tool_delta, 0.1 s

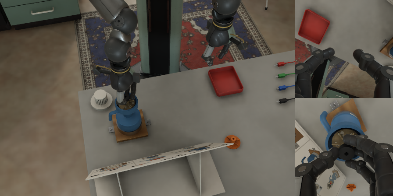R -108 942 693, 0 100 -1, 22 1 98, 20, tips 0 -15 144, 23 8 143, 0 23 147, -23 8 143. L 198 857 785, 0 100 0, -79 0 -62, 30, tips 0 25 145, 23 -102 129, 0 -23 147, -23 -102 129. Base. Camera 1135, -3 81 59, 100 3 0

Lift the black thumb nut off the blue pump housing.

R497502500500501445485t500510496i500502501m500486496r500501500 L500500500500500500501t500500500i500500500m500500500r500500500 B500500500
